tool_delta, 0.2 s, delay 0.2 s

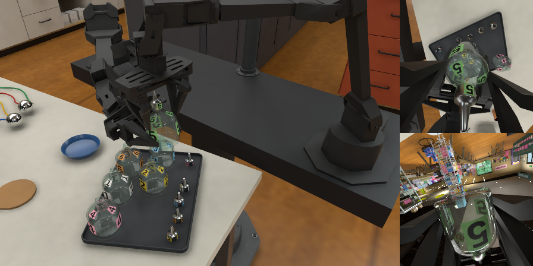R -68 380 522, 74 1 -67, 67 -1 74, 61. L -77 347 530, -1 100 1, -69 0 -73, 66. Camera 564, 0 59 81, 100 0 0

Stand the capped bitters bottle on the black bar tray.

R500500500500500500495 L500500508
